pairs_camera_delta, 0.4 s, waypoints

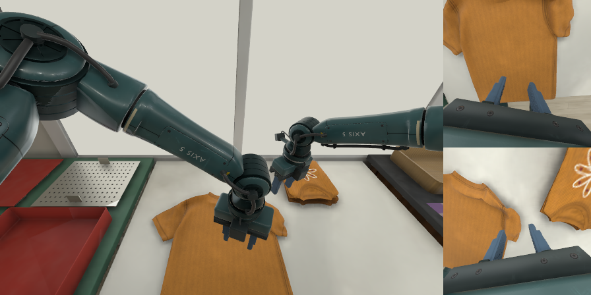R 188 122 607, -8 77 63, 87 -26 43, 48. L 40 213 453, -4 79 61, 94 24 -24, 46. Base. Head 0 35. Camera 1357, 0 -82 -57

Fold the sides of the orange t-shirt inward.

R: position x=+5 y=+20 z=+7 rotation rx=-2.0 ry=+3.2 rz=+2.3 | L: position x=+45 y=+42 z=-24 rotation rx=-0.4 ry=-7.0 rz=-4.1 | base forward=+0 left=+0 turn_left=+0.0
